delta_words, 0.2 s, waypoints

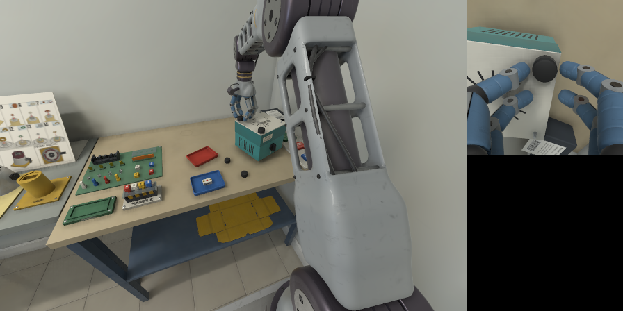R 42 332 697, 0 100 0, -75 0 66, 32, tips 19 -24 147, 18 24 147, -18 24 146, -18 -23 147. Base. Head -19 39. Camera 503, 0 63 78, 100 0 0

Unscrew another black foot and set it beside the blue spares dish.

R right 5 near 7 cw 27 close 1t500500500i500500500m500500500r500500500
